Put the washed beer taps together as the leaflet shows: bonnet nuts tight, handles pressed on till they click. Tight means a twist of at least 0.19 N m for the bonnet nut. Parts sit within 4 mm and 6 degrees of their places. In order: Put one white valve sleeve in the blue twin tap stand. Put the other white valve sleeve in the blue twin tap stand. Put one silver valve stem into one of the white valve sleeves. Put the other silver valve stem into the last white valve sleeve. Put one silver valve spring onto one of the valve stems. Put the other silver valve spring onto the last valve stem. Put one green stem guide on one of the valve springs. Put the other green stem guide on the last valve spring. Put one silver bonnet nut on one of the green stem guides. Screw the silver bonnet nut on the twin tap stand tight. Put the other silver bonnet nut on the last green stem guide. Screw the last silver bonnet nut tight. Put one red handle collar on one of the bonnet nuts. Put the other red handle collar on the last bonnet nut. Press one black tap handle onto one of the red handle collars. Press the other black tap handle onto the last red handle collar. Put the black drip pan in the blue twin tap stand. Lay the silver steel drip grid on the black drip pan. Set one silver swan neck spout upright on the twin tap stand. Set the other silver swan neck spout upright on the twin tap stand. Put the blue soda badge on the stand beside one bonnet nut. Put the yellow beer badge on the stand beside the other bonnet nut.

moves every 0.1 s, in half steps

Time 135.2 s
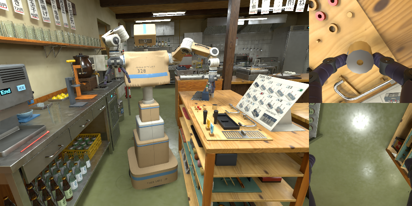C517 R439539493500600500597500525126t500426646i500574647e422473546 L608578557500600499557501582031t500523645i500476646e560486574

L521456598504440501500
L521456598502438500500
L522456596502438502500
L522456596502436502500
L521456598502436500500
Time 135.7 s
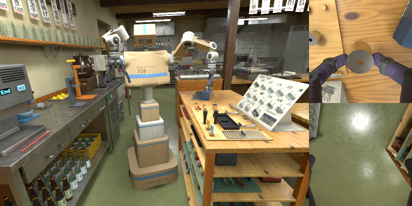C517 R439539493500600500597500525126t500426646i500574647e422473546 L615567582500600499502501600031t500523645i500476646e564475581

L521456598502438500500
L522456596502442500500
L523456598502444500500
L522458596502450500500
L521462598502458500500
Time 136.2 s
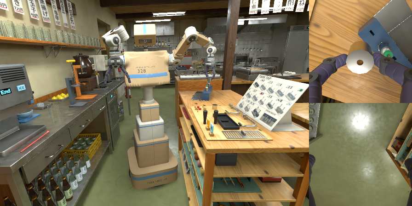C517 R439539493500600500597500525126t500426646i500574647e422473546 L621556608500600499450501587031t500523645i500476646e572465591

L521468598502464500500
L518484583502476500500
L513500566502486500500
L507514538
L501518516
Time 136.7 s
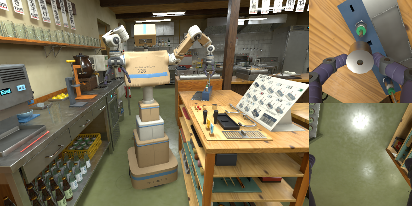C517 R439539493500600500597500525126t500426646i500574647e422473546 L625554628499600499434500575031t500523645i500476646e582463600

L497510505
L498500502
hold
hold
hold
hold
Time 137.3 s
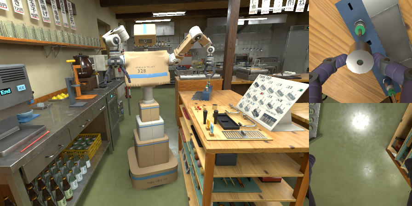C517 R439539493500600500597500525126t500426646i500574647e422473546 L626556628499600500434500575031t500523645i500476646e583464600

L498498500
L498498498
hold
hold
hold
L481502492
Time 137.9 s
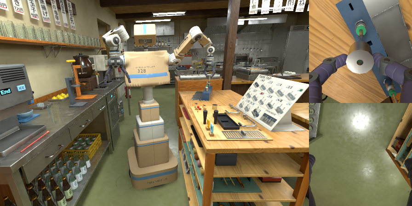C517 R439539493500600500597500525126t500426646i500574647e422473546 L626556628499600500434500575031t500523645i500476646e583465600

L469510484
L473518484
L483526493
L492534500
L498538502
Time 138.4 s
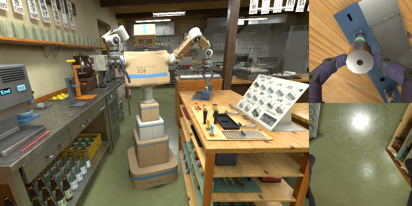C517 R439539493500600500597500525126t500426646i500574647e422473546 L621563625500600500434500575031t500523645i500476646e582468595

L498530502
L495522503
L496516501
L498516502
L500522502
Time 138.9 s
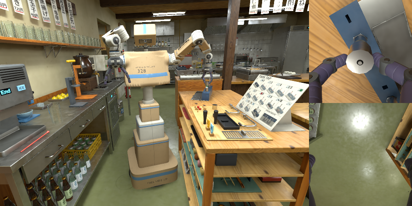C517 R439539493500600500597500525126t500426646i500574647e422473546 L621571625499600500434500575031t500523645i500476646e585473594

L498528502
L498524502
L498516502
hold
L496498501
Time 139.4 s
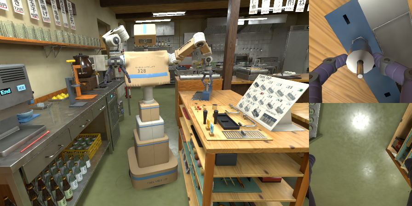C517 R439539493500600500597500525126t500426646i500574647e422473546 L621576625500600500434500575030t500523645i500476646e588477593

hold
hold
L498498502500528500500t500472488i500541478
L498498502500558500500t500471487e497504495
L498498502500584500500i500542477
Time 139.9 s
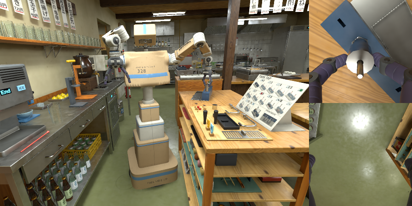C517 R439539493500600500597500525126t500426646i500574647e422473546 L621577625500600500458500591030t500523645i500476646e588477593

L496498501500602500500
L496498501500608500500
L496498501502610500500
L496498501502610500500
L496498501500610500500e498510491
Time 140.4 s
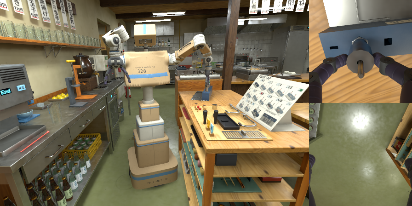C517 R439539493500600500597500525126t500426646i500574647e422473546 L621577624500600501556499583030t500523645i500477646e588480590

L496498501500610500500
L496498501500610500500
L496498501500610500500
L496498501500610500500
L496498501500612500500
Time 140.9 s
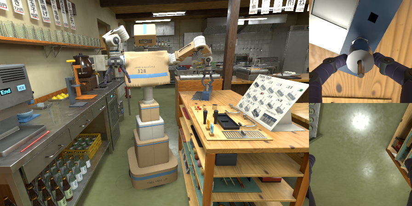C517 R439539493500600500597500525126t500426646i500574647e422473546 L621577624500600501600500493030t500524645i500477646e588483589

L495498503500612500500e498510491
L495498503500610500500
L497498504500608500500
L497498504500610500500
L497498504500610498500e496494499
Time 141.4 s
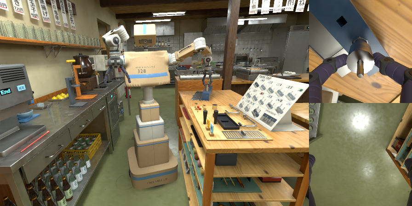C517 R439539493500600500597500525126t500426646i500574647e422473546 L621577624501600500544500410030t500523645i500477646e589486587

L497498504500608498500e495482505
L497498504500610500500
L498498502500608500500
L498498502500608500500
L498498502500610500500e500504498
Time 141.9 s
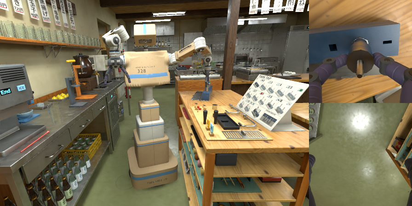C517 R439539493500600500597500525126t500426646i500574647e422473546 L621577625501600500444500417030t500523645i500477646e589486588

L498498502500610500500e499488506
L498498502500608500500
L498498502500606500500e499504496
L498498502500590500500
L498498502500570500500
